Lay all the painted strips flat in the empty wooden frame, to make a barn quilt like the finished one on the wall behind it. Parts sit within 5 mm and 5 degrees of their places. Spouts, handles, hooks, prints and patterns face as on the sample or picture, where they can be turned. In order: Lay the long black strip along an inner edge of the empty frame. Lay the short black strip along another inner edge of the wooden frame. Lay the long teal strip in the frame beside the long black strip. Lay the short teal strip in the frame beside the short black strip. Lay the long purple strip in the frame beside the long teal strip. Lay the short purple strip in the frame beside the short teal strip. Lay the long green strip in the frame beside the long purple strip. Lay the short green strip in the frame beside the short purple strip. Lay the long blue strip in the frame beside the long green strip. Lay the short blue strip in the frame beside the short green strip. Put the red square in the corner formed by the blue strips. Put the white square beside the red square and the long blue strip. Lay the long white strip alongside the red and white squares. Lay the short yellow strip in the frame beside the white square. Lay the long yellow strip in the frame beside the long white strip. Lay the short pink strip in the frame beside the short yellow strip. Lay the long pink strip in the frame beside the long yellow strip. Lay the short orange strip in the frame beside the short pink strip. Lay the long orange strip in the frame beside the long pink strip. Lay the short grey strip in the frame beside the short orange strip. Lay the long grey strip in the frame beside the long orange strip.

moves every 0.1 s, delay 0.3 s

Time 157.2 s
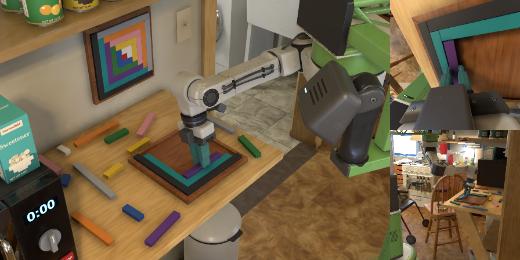C537 R506726506515598486430521568019e579658541

R499501501
hold
hold
R500500500500500500511
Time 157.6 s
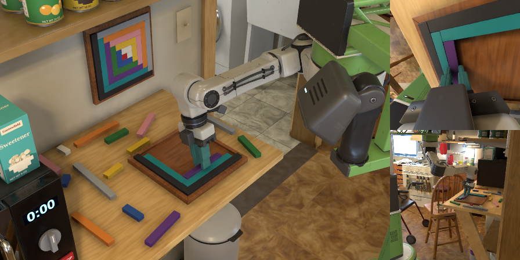C537 R506727505515598486430521568019e579659541

hold
hold
hold
hold
hold
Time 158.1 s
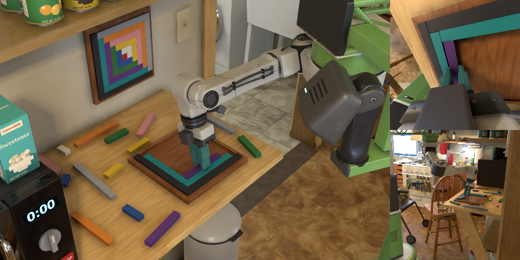C537 R506727505515598486430521568024e578659541

R500498500
R500491498
R498483495501499501500
R493481484501498502500
R487483470502497503500
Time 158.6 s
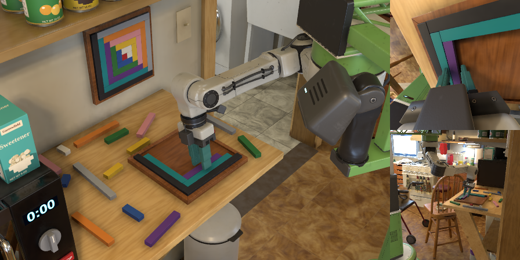C537 R506727505515598486430521568030e578659541

R481488457503496504500
R477493449503495504500
R475497445503495504500
R475499444504495505500
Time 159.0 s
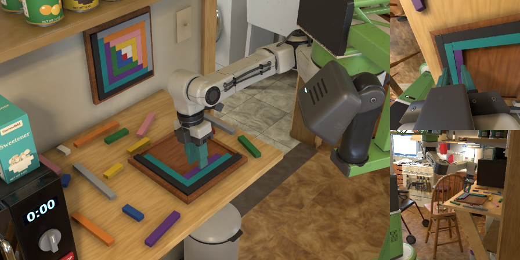C537 R501719494511599489426515566030e570657542

R476501444504495505500e440506484
R477503446503495505500
R479505453503496504500
R483506461502496503500
